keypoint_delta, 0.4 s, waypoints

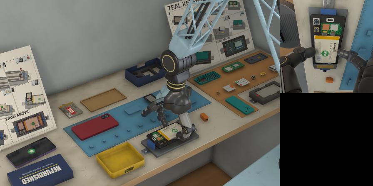R 124 981 1228, -1 100 1, -59 -1 81, 53, tips 0 -39 162, 30 119 162, 0 38 165, -30 118 162. Camera 1872, 1 56 83, 100 -1 0

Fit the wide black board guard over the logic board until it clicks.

R500482504505500500492499502t500498502i500504496m500502503r500504496
